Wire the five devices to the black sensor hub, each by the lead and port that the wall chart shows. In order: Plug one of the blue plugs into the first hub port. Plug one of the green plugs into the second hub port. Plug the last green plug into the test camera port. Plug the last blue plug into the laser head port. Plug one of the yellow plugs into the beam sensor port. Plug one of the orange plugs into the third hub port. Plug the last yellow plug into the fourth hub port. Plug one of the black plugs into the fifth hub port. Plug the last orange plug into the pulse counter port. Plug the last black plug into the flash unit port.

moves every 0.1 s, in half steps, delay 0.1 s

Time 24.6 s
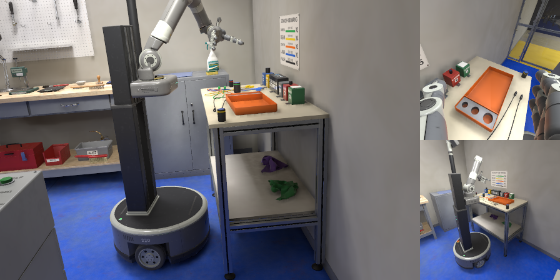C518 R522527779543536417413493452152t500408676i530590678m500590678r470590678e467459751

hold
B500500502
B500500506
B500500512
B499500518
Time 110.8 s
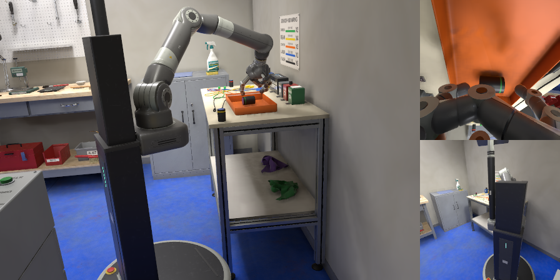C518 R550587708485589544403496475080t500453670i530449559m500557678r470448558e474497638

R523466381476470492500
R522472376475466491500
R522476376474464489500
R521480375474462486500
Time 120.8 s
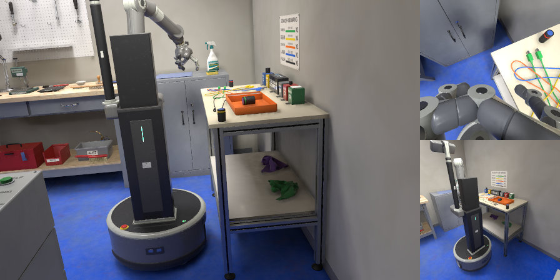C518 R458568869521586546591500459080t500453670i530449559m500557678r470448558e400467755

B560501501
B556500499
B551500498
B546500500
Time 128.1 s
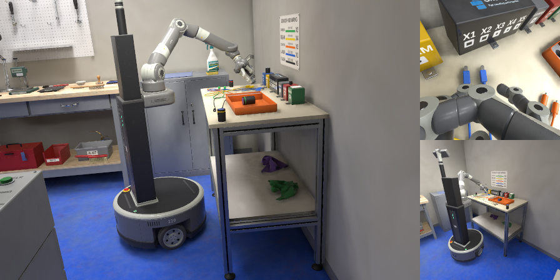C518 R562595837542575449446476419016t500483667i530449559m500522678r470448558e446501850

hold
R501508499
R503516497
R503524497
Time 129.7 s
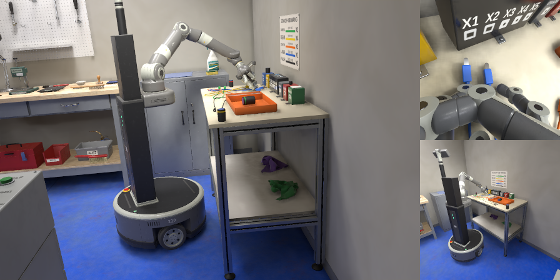C518 R566605835542575449446476419016t500483667i530449559m500522678r470448558e450507853

R516500494
R516502494
R513502493
R509502495
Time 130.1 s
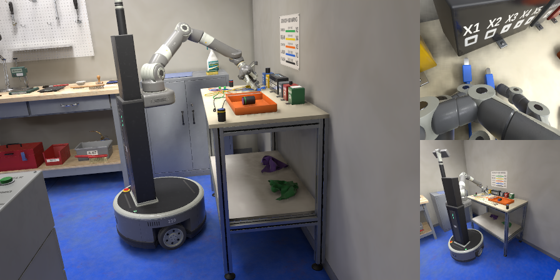C518 R569605834542575449446476419016t500484666i530449559m500522678r470448558e453508852

hold
hold
R500502500
hold
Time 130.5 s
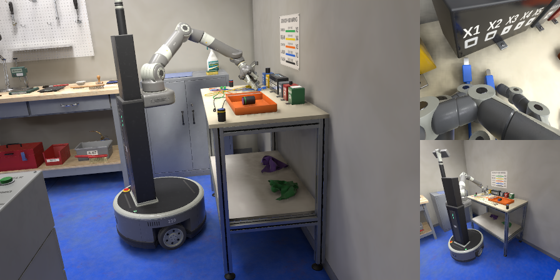C518 R570605834543575450446476419016t500484666i530449559m500522678r470448558e454509852

R503500497
R504500496
R506500497
R504502499499498501500
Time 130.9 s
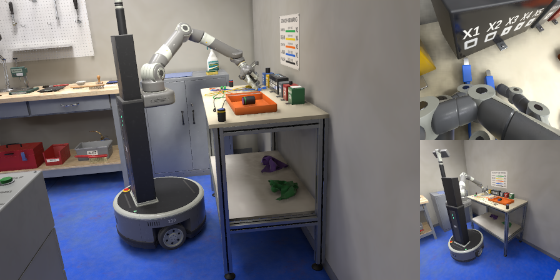C518 R570605833543575450446476419015t500484666i530449559m500522678r470448558e454509852

R501502499
hold
hold
Rt500514499m500494500
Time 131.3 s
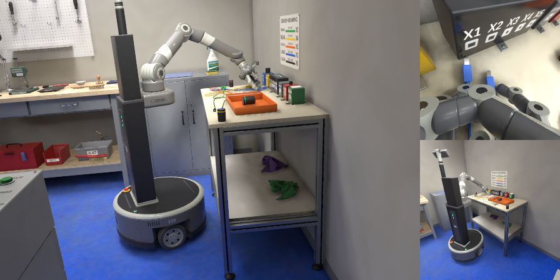C518 R570605833543575450447476419015t500484666i530449559m500522678r470448558e454509852

hold
Rt500513498
Rt500518493m500489498
Rt500521489m500486497
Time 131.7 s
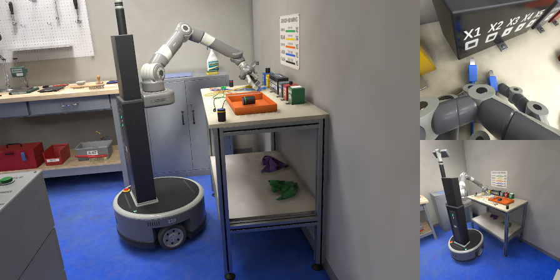C518 R570605833543575450447475419009t500492668i530449559m500524680r470448558e454509852

Rt500521488
Rt500517490
Rt500512492
Rt500506495
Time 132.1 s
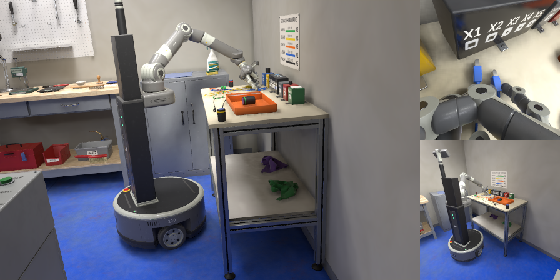C518 R571605833543575449447475419007t500500666i530449559m500531682r470448558e454509852

hold
hold
hold
Rt500490507i500500499m500490496r500500499
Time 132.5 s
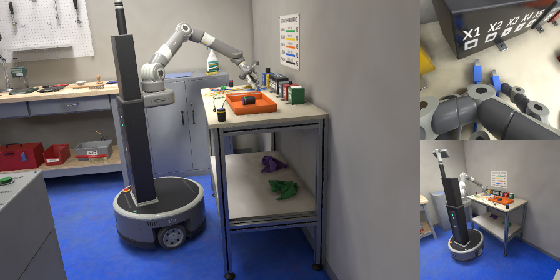C518 R570605833543575449447475419007t500499666i530449559m500529682r470448558e454509852

Rt500488507m500484496r500500499
Rt500490504r500500499
Rt500496498i500501499m500487498r500501499
Rt500498498m500488497
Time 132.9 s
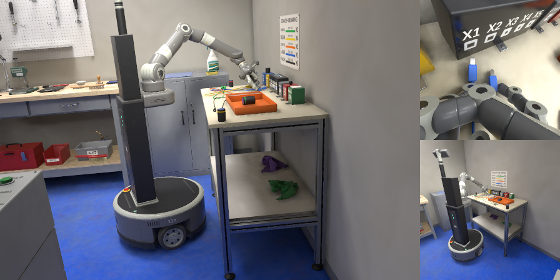C518 R570605833543575449447475419010t500489671i530448560m500522680r470447558e454509852

Rt500501497m500489497
Rt500507496m500488496
hold
hold
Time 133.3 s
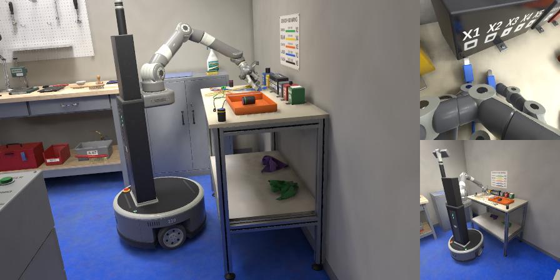C518 R571605833543575450447476419009t500488669i530448560m500520680r470447559e454509852

Rt500510498
Rt500518492m500487496
Rt500523488
Rt500524487m500485495
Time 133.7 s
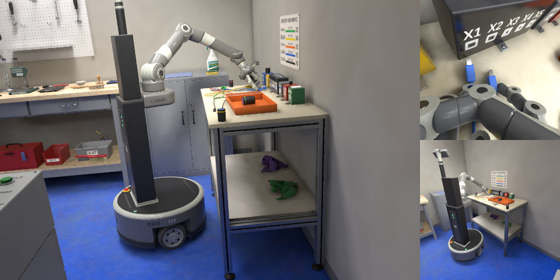C518 R571605833543575449447475419008t500492669i530448560m500523681r470447559e454509852

Rt500523487
hold
hold
hold
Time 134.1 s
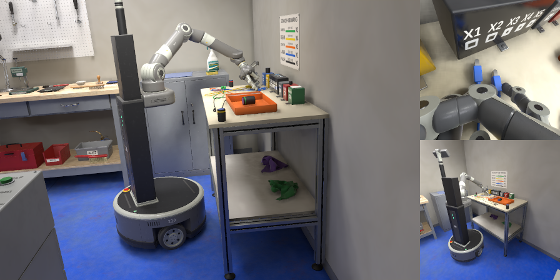C518 R570606833543575449447475419007t500501666i530448560m500531682r470447559e454509852

hold
hold
hold
R500494500
R500486500
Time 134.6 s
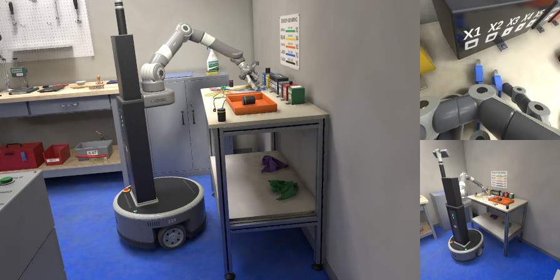C518 R571606833543575449447475419007t500502666i530448560m500532683r470447559e454509852

R500474500
R500462500503500497500
R497446497520496492500
R496436493537490487500
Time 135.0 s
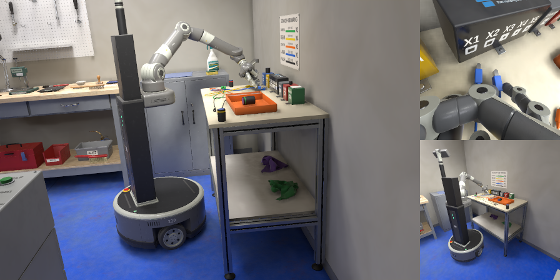C518 R571600833543575450447477419006t500503666i530448560m500532683r470447559e453506850

R493450487549486485500
R493474490557486485500
R495486491556486487500
R496488493539488489500
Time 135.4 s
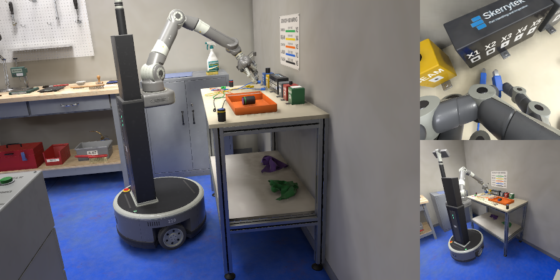C518 R570591832555582482454511412006t500503666i530448560m500532683r470447559e447486831

R497492497521492494500e499476446
R499498501514496498500e503488465
R500502497513498499500
R500498494513496499500
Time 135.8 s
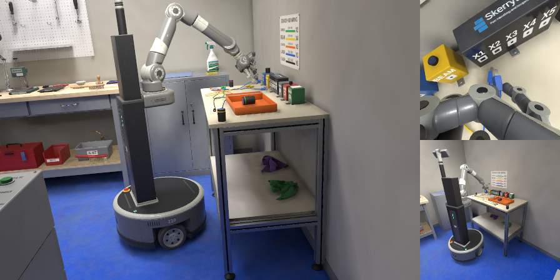C518 R569589832560580502460532414006t500503666i530448560m500532683r470447559e446480817

R499498496514496498500
R497500497514496498500e506492462
R499498499511496498500
R500500500511496498500
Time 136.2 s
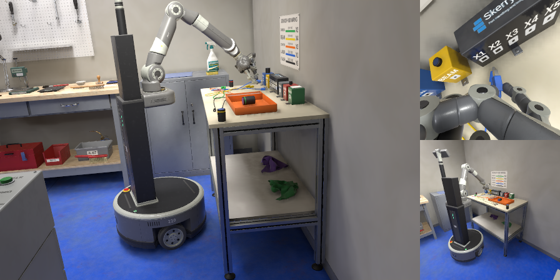C518 R569589831561579511463541417006t500503666i530448560m500533683r470447559e448478808

R499500496513496499500
R499498496513496499500
R499498499513496499500
R499502499511496498500
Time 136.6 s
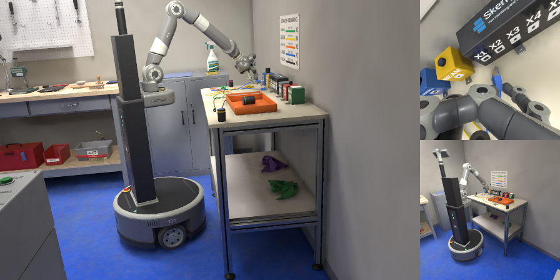C518 R569589831561577520465548420006t500503666i530448560m500533683r470447559e449477799

R500500497513498496500
R500500497514496498500
R500502497513496499500
R500500497513496499500
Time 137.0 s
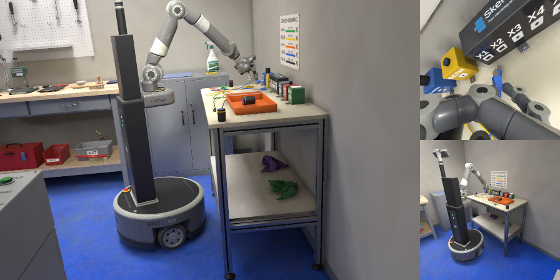C518 R569589831562573528468556424006t500503666i530448560m500533683r470447559e452477786

R499502499513496499500
R500502497513496499500
R501500499513496499500
R500500497513496499500
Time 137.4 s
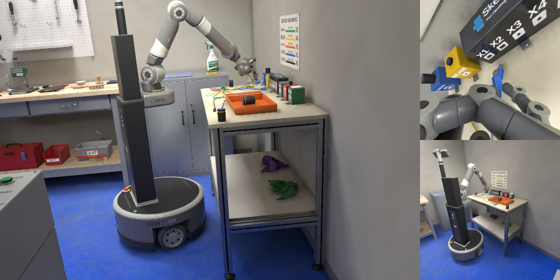C518 R569589830562570536470563428006t500503666i530448560m500533683r470447559e455480772

R500502497514496498500
R500502497514496498500
R500502497513496499500
R499500499513496499500
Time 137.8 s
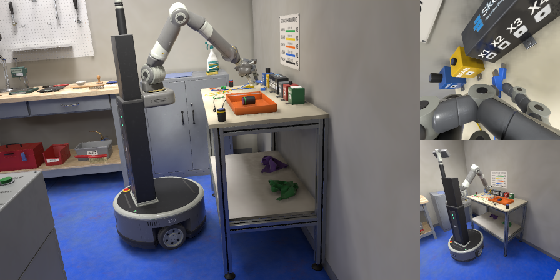C518 R569589830562565544473570434006t500503666i530448560m500533683r470447559e458485758

R500500497514496498500
R502502496514496498500
R500502497513496499500
R501504499518496499500
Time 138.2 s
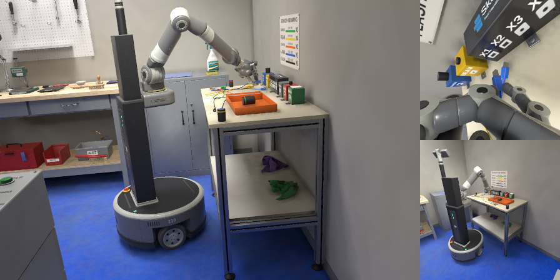C518 R569589829561560552475576441006t500503666i530448560m500533683r470447559e460493745

R502510496526494498500
R505512490531492498500
R506510492531492498500
R510512496531492498500
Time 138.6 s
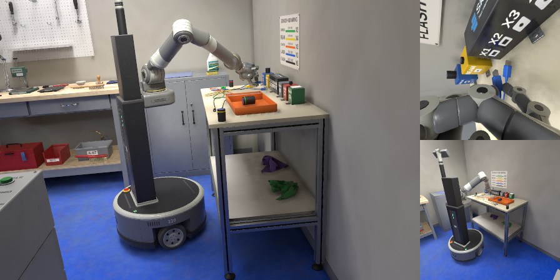C518 R569590829559550564477586454006t500503666i530448560m500533683r470447559e463511726

R526520498527492500500
R540524499521494499500e526590478
R537520501e526554498
R527512502e520524506
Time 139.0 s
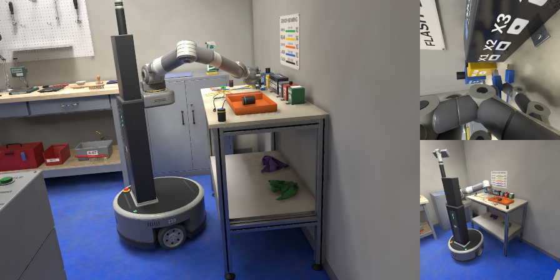C518 R574594828555536575479593470006t500503666i530448560m500533683r470447559e467534715

R517506501e512508508
R513504499e507504505
R506502500e504504502
Re501500501
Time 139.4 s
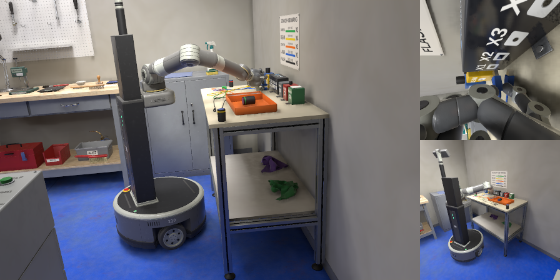C518 R579596829555535576480594471006t500503666i530448560m500533683r470447559e470537716

hold
hold
hold
hold
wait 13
